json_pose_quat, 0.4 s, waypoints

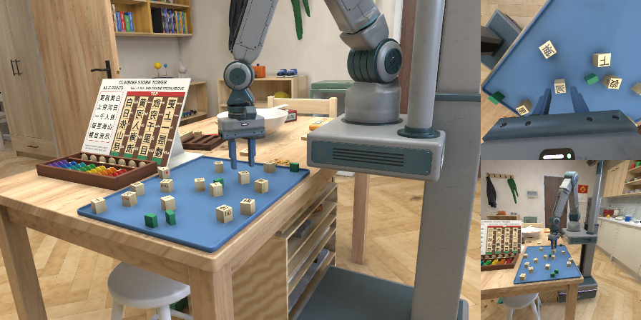R 316 287 59, 1 1 -100, 63 78 1, 38. Base. Camera -159 1058 334, 51 -81 -28, -85 -52 -5
{"arm": {"position": [0.316, 0.287, 0.059], "rotation": [0.003, 0.332, 0.943, 0.004], "gripper": 0.038}, "base": [0.000, 0.000, 0.000]}

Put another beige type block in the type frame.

{"arm": {"position": [0.317, 0.284, 0.031]}}
